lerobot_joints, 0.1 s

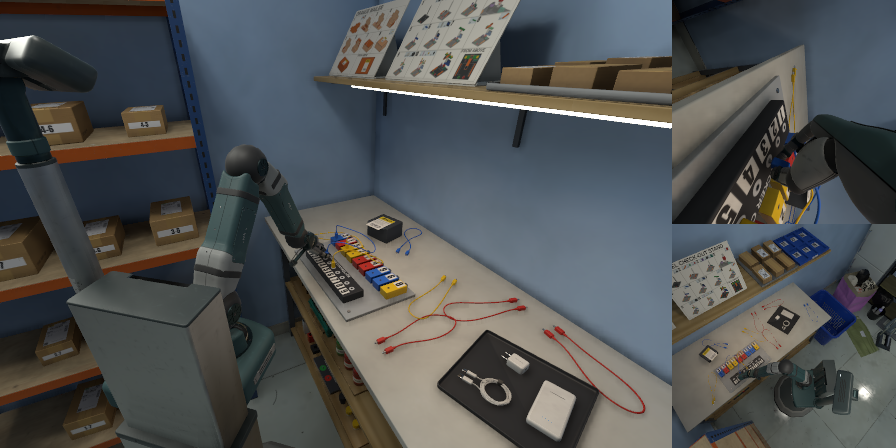R joints 8 27 125 -26 -56, 608 -94 60, 38 -56 -74, 83 56 0, 0, tips 14 39 123, 17 61 125, 7 45 63. Torso joints 603. Base. Camera -438 -438 742, 86 25 -45, 26 -96 -3
{"j1.pos": 7.7, "j2.pos": 27.1, "j3.pos": 125.3, "j4.pos": -26.3, "j5.pos": -56.2, "grip.pos": 0, "thumb_x.pos": 14.3, "thumb_y.pos": 39.2, "thumb_z.pos": 122.9, "index_x.pos": 17.5, "index_y.pos": 60.8, "index_z.pos": 125.3, "middle_x.pos": 6.5, "middle_y.pos": 44.7, "middle_z.pos": 62.5, "t1.pos": 602.9, "forward.pos": 0.0, "left.pos": 0.0, "turn_left.pos": 0.0}

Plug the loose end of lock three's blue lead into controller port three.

{"j1.pos": 7.8, "j2.pos": 27.3, "j3.pos": 125.4, "j4.pos": -26.1, "j5.pos": -56.4, "grip.pos": 0, "thumb_x.pos": 17.9, "thumb_y.pos": 63.1, "thumb_z.pos": 111.9, "index_x.pos": 20.2, "index_y.pos": 33.4, "index_z.pos": 112.4, "middle_x.pos": 6.5, "middle_y.pos": 44.7, "middle_z.pos": 62.4, "t1.pos": 602.6, "forward.pos": 0.0, "left.pos": 0.0, "turn_left.pos": 0.0}
